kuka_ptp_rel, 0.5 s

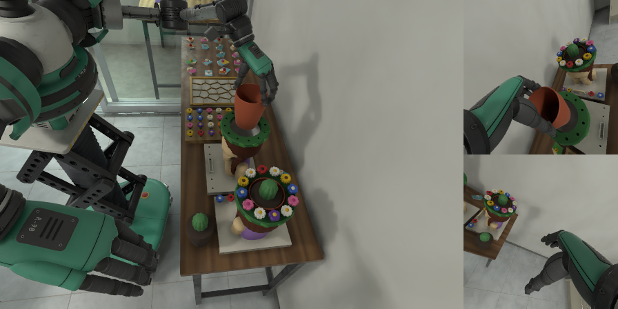R joints 2 71 47 114 79 -103 10, 367 -461 454, 0 0 -100, 100 0 0, 96, tips 15 -12 123, 21 106 124, 4 106 125, -13 107 122, -28 104 102. L joints 83 29 -60 88 67 -77 19, 575 37 377, 1 -2 -100, -83 56 -2, 93, tips 15 7 124, 21 -101 126, 4 -101 126, -13 -96 121, -28 -96 106. Torso joints 315. Base. Camera 510 -557 814, 4 63 -77, 99 6 10

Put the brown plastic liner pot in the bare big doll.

L: PTP_REL {A1 -5.59, A2 1.65, A3 -2.05, A4 2.05, A5 -3.50, A6 5.16, A7 0.51}
L: GRIP(78.5)
